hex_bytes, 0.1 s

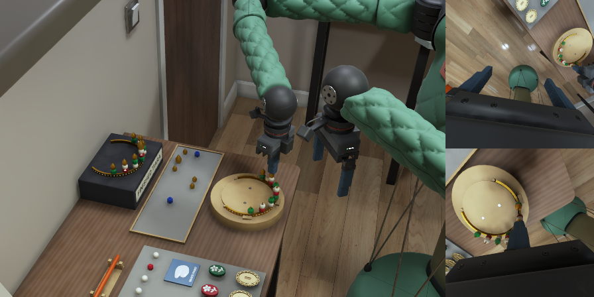R 162 1050 1260, -1 100 -1, 61 1 79, 0. L 248 827 984, 0 100 0, -31 0 95, 110. Base. Camera 1948, 2 62 79, 100 -3 0

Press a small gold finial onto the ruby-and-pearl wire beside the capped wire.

8047FA7B2800800800FF88087FF805800800800000800800800
